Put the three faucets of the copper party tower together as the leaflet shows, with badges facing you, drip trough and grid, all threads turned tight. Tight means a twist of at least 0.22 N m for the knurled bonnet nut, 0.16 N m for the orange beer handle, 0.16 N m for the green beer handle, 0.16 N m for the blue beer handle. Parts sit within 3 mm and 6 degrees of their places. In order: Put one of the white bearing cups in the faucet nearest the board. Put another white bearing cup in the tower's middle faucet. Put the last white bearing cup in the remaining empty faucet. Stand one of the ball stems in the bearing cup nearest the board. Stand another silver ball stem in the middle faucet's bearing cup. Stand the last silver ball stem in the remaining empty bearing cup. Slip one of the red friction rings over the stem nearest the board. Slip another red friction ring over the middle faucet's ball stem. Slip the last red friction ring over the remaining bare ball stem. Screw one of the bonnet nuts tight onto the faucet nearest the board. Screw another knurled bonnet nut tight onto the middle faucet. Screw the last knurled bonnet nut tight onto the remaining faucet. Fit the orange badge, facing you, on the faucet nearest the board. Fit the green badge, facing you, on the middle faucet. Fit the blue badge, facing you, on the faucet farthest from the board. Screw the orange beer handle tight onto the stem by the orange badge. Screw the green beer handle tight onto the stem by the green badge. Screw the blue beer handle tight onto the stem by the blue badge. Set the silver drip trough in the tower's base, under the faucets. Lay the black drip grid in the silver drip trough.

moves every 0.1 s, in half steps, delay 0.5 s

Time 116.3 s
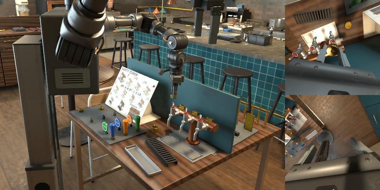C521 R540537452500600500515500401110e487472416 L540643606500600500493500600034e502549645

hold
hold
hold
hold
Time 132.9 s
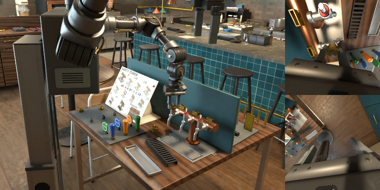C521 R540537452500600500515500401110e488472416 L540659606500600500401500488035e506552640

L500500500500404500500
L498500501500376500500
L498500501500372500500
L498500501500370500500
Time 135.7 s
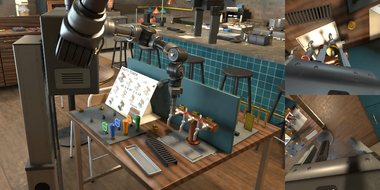C521 R540537452500600500515500401110e488472416 L540659606500600501496499600035e500567644

L499500498500624500500e508476497
L499500498500626500500
L499500498500628500500
L499500498500626500500
L497500499500626500500e509476495
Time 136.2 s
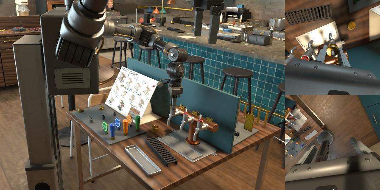C521 R539537452500600500515500401110e488472416 L540659606500600501503499600035e500567644

L497500499501628502500
L497500499501628502500
L497500499500628500500e513474489
L497500499500628500500
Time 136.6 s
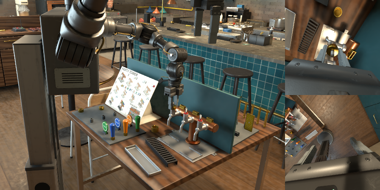C521 R539537452500600500515500401110e488472416 L540659606500600500571500571035e501563644

L497500499502628499500
L497500499502628499500
L498500501500628500500
L498500501501628502500e508492491
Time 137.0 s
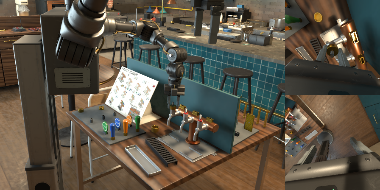C521 R540537452500600500515500401110e488472416 L540659606500600500598500480035e503558643

L498500501503628501500e504498494
L498500501502626499500
L498500501502628499500e498500501
L498500501502628499500
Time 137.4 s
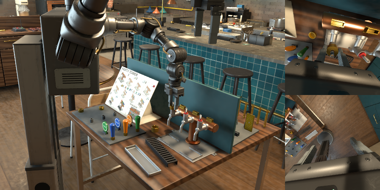C521 R540537452500600500515500401110e488472416 L540659606501600500557500418035e505553641

L498500501502626499500e500506500
L498500501502626499500
L500500500502628499500e498504501
L500500500502628499500
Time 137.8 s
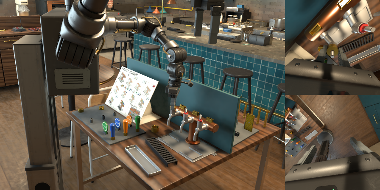C521 R540537452500600500515500401110e487473416 L540659606500600500462500407035e506551640

L500500500499618498500
L500500500500580500500
hold
L499500498
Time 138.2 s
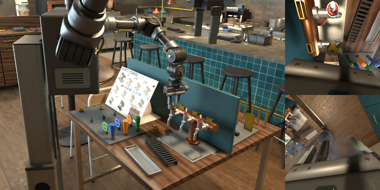C521 R540537452500600500515500401110e488472416 L540659606500600500405500470035e506551640

hold
hold
L499500498500502500510
L499500498500502500509
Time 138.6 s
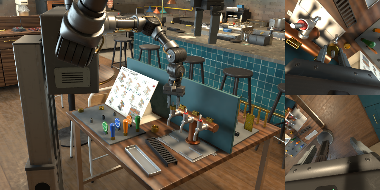C521 R539537452500600500515500401110e488472416 L540659606500600500410500543035e506550639

hold
hold
L499488503
L499466503
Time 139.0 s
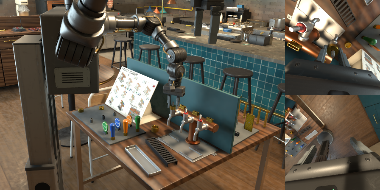C521 R539537452500600500515500401110e488472416 L540659606500600500411500546035e507550639

L499444503
L498430501500498500500
L485442511500488500500
L467470526500474500500
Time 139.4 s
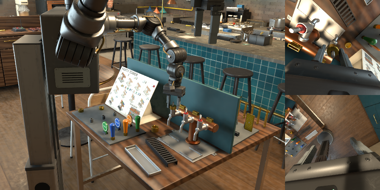C521 R540537452500600500515500401110e488472416 L540659606500600500412500547044e507550638

L440502547500458500500
L421522566498444501500e433526577
L405532580498432501500e410544591
L396536587500424500500
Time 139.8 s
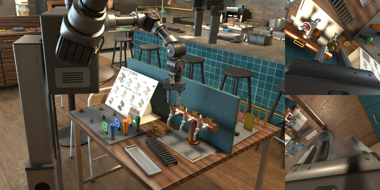C521 R540537452500600500515500401110e488472416 L540650606500600500411500546044e505543641

L391536591500420500500
L389538590500418500500
L386538589500418500500
L390538587500420500500
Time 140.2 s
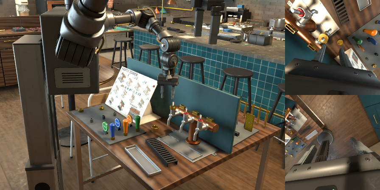C521 R540537451500600500515500401110e488472416 L530648614500600500402500522044e496543652

L391538589500420500500
L389538590500420500500
L389538592500420500500
L391536589500420500500
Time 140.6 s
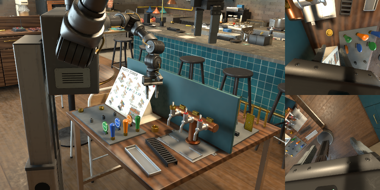C521 R540537452500600500515500401110e488472416 L508655632500600500405500468044e474550669

L391536589500418500500
L388536588500418500500
L389538590500420500500
L389538592500420500500
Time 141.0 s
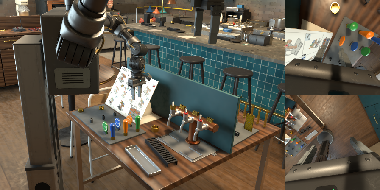C521 R540537452500600500515500401110e488472416 L489662648500600500432500427044e448554679

L393536591500420500500
L391536589500420500500
L397536583500426500500
L407536575502434499500
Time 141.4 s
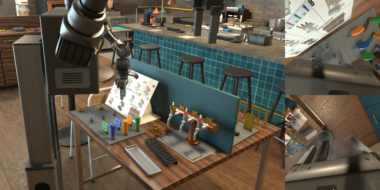C521 R539537452500600500515500401110e488472416 L464670668500600500489500401044e425554681

L434540556502450499500
L462548532500470500500e534536499
L485544513500488500500e528540497
L494532502
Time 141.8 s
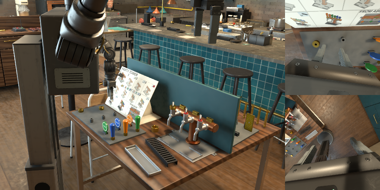C521 R539537452500600500515500401110e488472416 L445677684500600500537500407044e415552681

L497514499
hold
hold
hold
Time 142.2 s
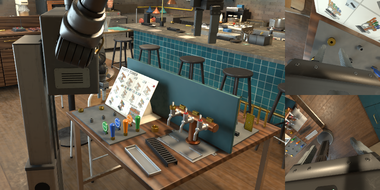C521 R539537452500600500515500401110e488472416 L428686698500600500573499432044e418556681

L500500500
L500504500
L502518499
L501534497
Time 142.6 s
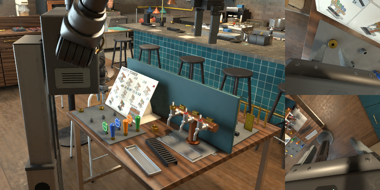C521 R540537452500600500515500401110e488472416 L427690698500600500574500432044e420560680

L501548497
L501550497
L502544499
L500532500
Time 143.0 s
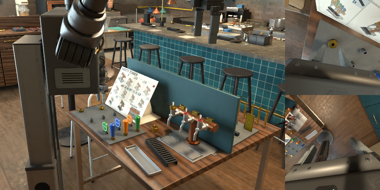C521 R540537452500600500515500401110e488472416 L427690698500600500574500432044e420560680

L498516501
hold
hold
L499500498500498500482
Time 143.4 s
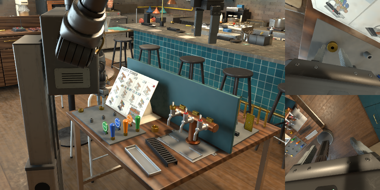C521 R539537452500600500515500401110e488472416 L428699698500600500574500432044e425568679

hold
hold
hold
hold
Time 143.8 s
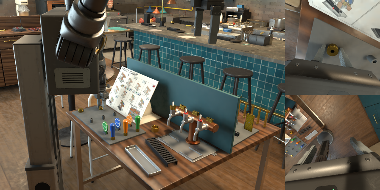C521 R540537452500600500515500401110e488472416 L428703698500600500574500432044e427573678

hold
L504480499
L510460492500496500500
L530448475500484500500
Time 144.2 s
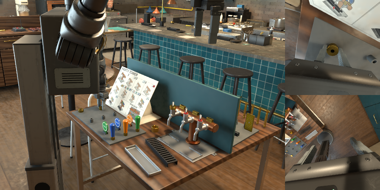C521 R540537452500600500515500401110e488472416 L427703698500600500574500433035e426573678

L552452453500472500500
L576452432500460500500
L592450421500452500500
L600448414498448501500
L601448411498446501500
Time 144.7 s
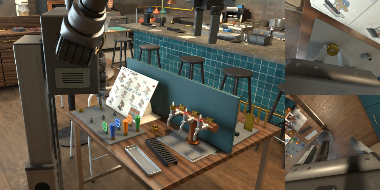C521 R540537452500600500515500401110e488472416 L428700698500600500575500434035e425569679

L601448411498446501500
L602448409500446500500
L600446409500446500500
L600446409500446500500
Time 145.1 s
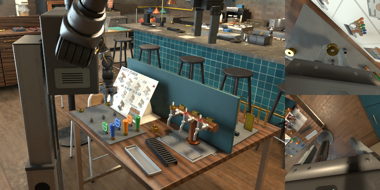C521 R539537452500600500515500401110e488472416 L444688683500600501591500459035e423560681

L601448411498446501500
L603448411498446501500
L601448411500446500500
L600446409500444500500e614510470
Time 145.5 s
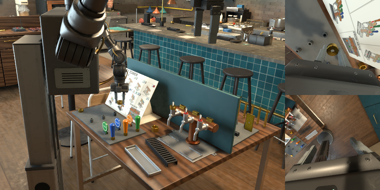C521 R539537452500600500515500401110e488472416 L464678666500600500600500495035e427559681

L602446409500444500500e621502464
L601448411500446500500e622496455
L600448409498444501500e627478445
L600446409498444501500e630452435
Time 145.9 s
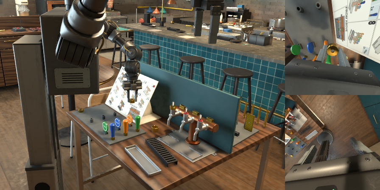C521 R539537452500600500515500401110e488472416 L485667648500600500595500531035e441563679

L601446411500444500500e627438426
L601448411500446500500e614440420
L602450409500444500500e607448409
L602454409500444500500e595458405
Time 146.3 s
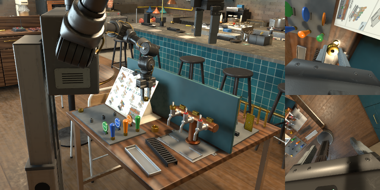C521 R539537452500600500515500401110e488472416 L503658632501600500580499560035e464564672

L600464409500446500500e587468399
L599472412499446498500e576472399
L588482422499452498500e561482406
L573490435499460498500
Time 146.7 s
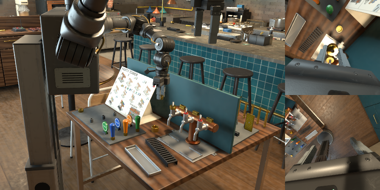C521 R540537452500600500515500401110e488472416 L525646612500600500548500588035e489554658

L549510456500474500500
L529524473500484500500
L511530490
L504524499
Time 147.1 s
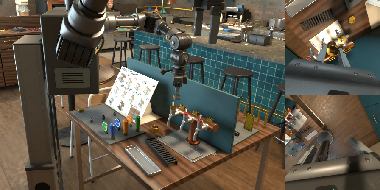C521 R540537452500600500515500401110e488472416 L546639594500600500512500599035e507547638

L499516503
L500510500
L500506500
hold
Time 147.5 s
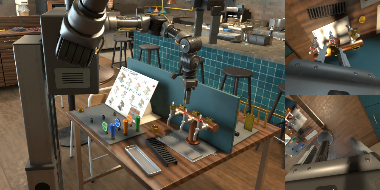C521 R540537451500600500515500401110e488472416 L555642586500600500494500600035e514548624

L500500500500498500500
L498500501
hold
hold
